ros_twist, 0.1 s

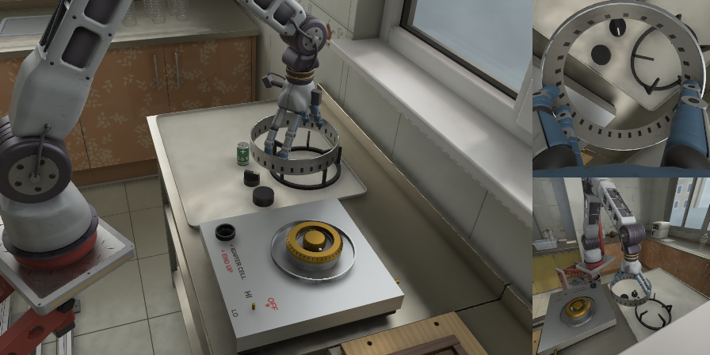R 800 -203 173, 0 1 -100, 99 17 0, 126, tips 18 -89 135, 18 89 140, -18 89 140, -18 -87 141. Base. Camera 11 -777 775, 62 52 -59, 65 -76 3

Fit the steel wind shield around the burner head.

twist: {linear: {x: -0.177, y: -0.200, z: 0.017}, angular: {x: 0.00, y: 0.00, z: 0.00}}
gripper: {position: 0.126}
thumb: {thumb_x: 0.000, thumb_y: 0.000, thumb_z: 0.000}
index: {index_x: 0.000, index_y: -0.005, index_z: -0.010}
middle: {middle_x: 0.000, middle_y: -0.030, middle_z: 0.015}
ring: {ring_x: 0.000, ring_y: 0.000, ring_z: -0.015}
cmd_vel: {linear: {x: 0.000, y: 0.000}, angular: {z: 0.00}}
